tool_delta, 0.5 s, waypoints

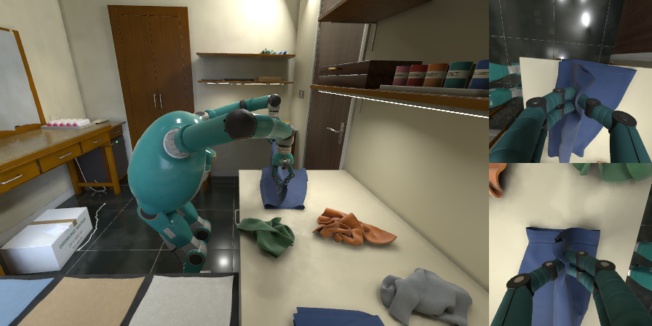R 168 434 889, -1 100 0, -100 -1 -10, 0, tips 0 -16 144, 12 -3 144, -12 -2 145. L 165 345 1272, -1 100 1, 100 1 6, 0, tips 0 17 143, 12 2 145, -12 2 145. Base. Camera 1347, 0 36 93, 100 -1 0

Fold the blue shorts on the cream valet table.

R501494506500500505500t500524487i500484490m500481488 L499520515500500498500t500477489i500518490m500518489
